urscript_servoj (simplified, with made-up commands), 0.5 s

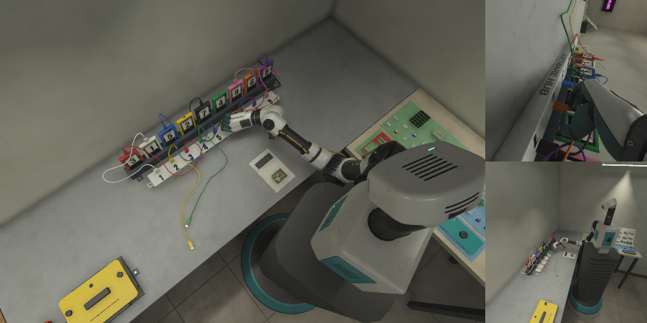R joints 10 12 96 50 -45 -107, 587 -230 59, 85 -16 -50, 23 97 7, 13, tips 17 27 107, 17 67 107, 6 43 74, -10 41 65, -21 39 59. Torso joints 423. Base. Camera 170 254 1143, 21 -31 -93, -82 -58 1
servoj([0.1669, 0.2113, 1.6689, 0.8766, -0.7855, -1.8641])
rq_move(219)
set_thumb([0.017, 0.027, 0.107])
set_index([0.017, 0.067, 0.107])
set_middle([0.006, 0.043, 0.074])
set_ring([-0.010, 0.041, 0.065])
set_little([-0.021, 0.039, 0.059])
set_torso([0.423])
set_base([0.000, 0.000, 0.0000])

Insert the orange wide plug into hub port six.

servoj([0.1699, 0.1669, 1.7137, 0.7203, -0.8199, -1.8342])
rq_move(224)
set_thumb([0.017, 0.028, 0.107])
set_index([0.017, 0.066, 0.108])
set_middle([0.006, 0.043, 0.075])
set_ring([-0.010, 0.040, 0.066])
